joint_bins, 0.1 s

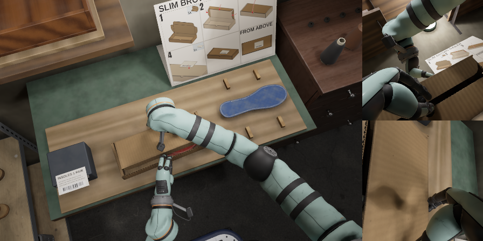R joints 76 5 -37 54 73 -114 38, 573 16 73, -18 -43 -89, 69 58 -42, 81, tips 8 -8 104, 13 92 103, 3 83 105. L joints 9 16 -33 119 -23 -36 69, 474 41 71, 69 -43 -58, -64 1 -77, 5, tips 12 -31 105, 18 -48 105, 4 -51 107. Torso joints 257. Base. Camera 244 88 993, 35 -13 -93, -36 -93 0

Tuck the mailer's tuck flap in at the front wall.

128 128 128 128 128 128 128 215 129 127 128 128 128 128 128 128 128 128 128 128 128 128 128 128 42 128 128 128 128 128 128 128 128 128 128 128 128 128
